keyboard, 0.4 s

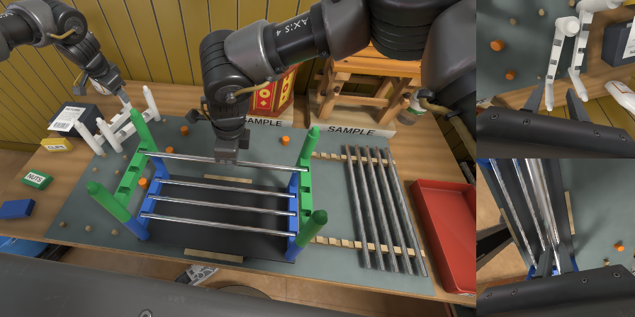R -18 482 335, 1 100 1, 13 -1 99, 13. L -392 500 618, 2 96 28, -82 -15 56, 43. Base. Head 9 54. Camera 717, 0 81 58, 100 0 0

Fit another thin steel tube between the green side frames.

R> r3 x13
